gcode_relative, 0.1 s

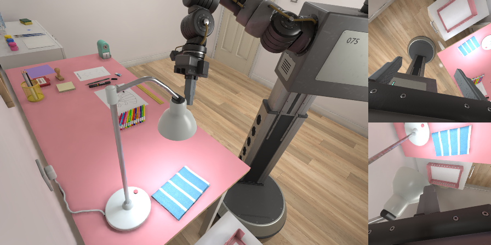R 304 -538 402, 52 2 -86, -71 56 -42, 0. L 381 -69 689, 0 0 -100, 0 -100 0, 110. Camera 791 -557 732, -76 2 -65, -6 99 11

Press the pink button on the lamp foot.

T1 G91 G1 X-8.0 Y-21.6 Z-6.8 A-0.5 B-0.2 C1.7 S0.4
